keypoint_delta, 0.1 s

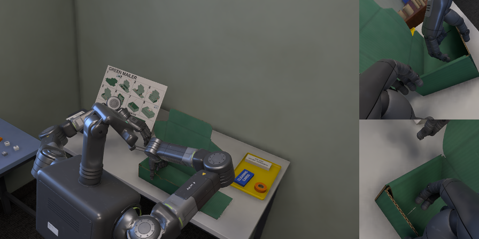R -15 961 1110, -1 100 -7, 19 7 98, 54, tips 15 13 125, 23 84 125, 6 80 125, -10 41 63, -22 40 57. L -99 909 1252, 21 97 -7, -92 23 33, 52, tips 15 -13 125, 21 -80 125, 4 -80 125, -12 -80 122, -27 -83 109. Base. Camera 1016, 5 52 85, 99 -10 0

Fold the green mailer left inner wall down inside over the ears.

R500501500502499505500499496t499500500i500500500m500500500r500500501l500500501 L544487466495498500487505503t500500500i500500500m500500500r500500500l500500500 B500500500
